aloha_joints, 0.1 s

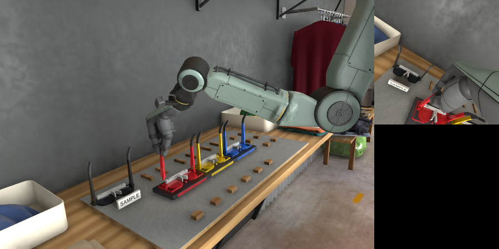R joints -57 13 100 -26 -82 40, 460 434 156, 5 2 -100, 97 22 5, 0, tips 20 44 148, 22 67 150, 8 54 76, -13 52 68. Torso joints 774. Base. Camera -265 715 436, 86 -44 -26, -47 -88 -5
[-0.987, 0.228, 1.744, -0.460, -1.436, 0.700, 0.00, 0.020, 0.044, 0.148, 0.022, 0.067, 0.150, 0.008, 0.054, 0.076, -0.013, 0.052, 0.068, 0.774, 0.000, 0.000, 0.000]

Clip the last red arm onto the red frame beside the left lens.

[-0.983, 0.223, 1.734, -0.457, -1.413, 0.707, 0.00, 0.023, 0.062, 0.142, 0.025, 0.049, 0.143, 0.008, 0.054, 0.075, -0.013, 0.052, 0.068, 0.774, 0.000, 0.000, 0.000]
